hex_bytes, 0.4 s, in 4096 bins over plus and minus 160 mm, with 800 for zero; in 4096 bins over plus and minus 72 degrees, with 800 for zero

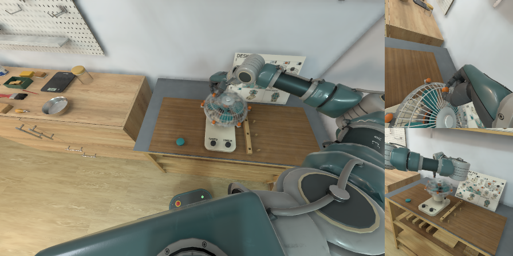R 108 464 460, -3 100 5, -63 -6 77, 4, tips 15 32 124, 16 57 125, 6 44 66, -10 42 59, -22 41 53. Base. Head -14 60. Camera 724, 0 87 49, 100 0 0

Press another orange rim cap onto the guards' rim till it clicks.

34972C82B802811712FFF7FF8417FA8097B67E780080E7E980080D7F37F48007F2800800800800800
